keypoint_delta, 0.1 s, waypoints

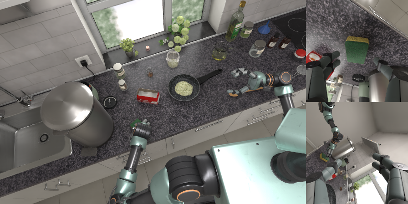R 293 735 452, -98 -16 -14, 8 -90 44, 74, tips 0 -46 145, 12 45 147, -12 45 147. L -172 1017 350, -21 90 37, -73 11 -67, 82, tips 0 50 145, 12 -49 147, -12 -49 147. Camera 1088, -8 89 45, 100 9 0

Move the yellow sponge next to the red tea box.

R500500500500506498499497501t500500500i500500500m500500500 L498514506503500503497501496t500498500i500502500m500502500
